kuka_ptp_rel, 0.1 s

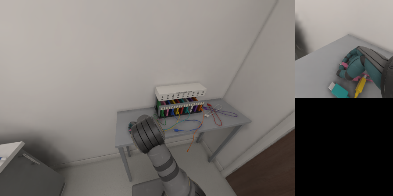R joints -42 35 -38 117 109 43 -78, 500 180 859, -10 52 -85, 98 18 0, 4, tips 15 27 91, 15 50 92, 5 37 62. Torso joints 515. Base. Camera 25 141 1503, 79 -17 -59, -21 -98 0

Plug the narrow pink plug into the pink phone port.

PTP_REL {A1 0.04, A2 -0.13, A3 -0.06, A4 -0.76, A5 -1.02, A6 -0.23, A7 1.22}
GRIP(0.0)
SET_thumb({thumb_x 0.3, thumb_y 3.3, thumb_z -1.8})
SET_index({index_x 0.8, index_y -3.1, index_z -2.6})
SET_middle({middle_x 0.0, middle_y -0.1, middle_z -1.6})
